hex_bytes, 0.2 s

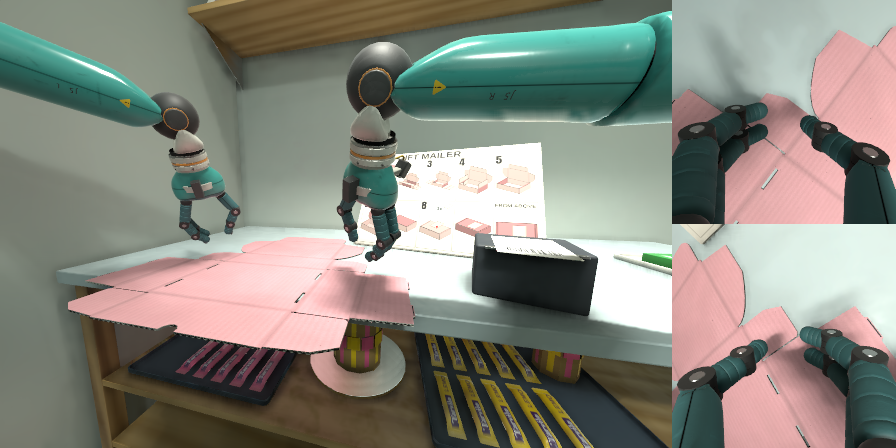R 48 84 383, 0 86 51, 64 39 -66, 32, tips 0 -24 145, 12 23 147, -12 27 147. L -270 85 498, 0 90 44, 91 -19 38, 30, tips 0 24 146, 12 -23 147, -12 -23 147. Base. Head 14 8. Camera 947, 0 14 99, 100 0 0

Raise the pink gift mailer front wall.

63E84373F7A681EA0FB408007E08008008288008008198027F49058258CA69C555B2D8008238008007E28008007E1800800800800800800
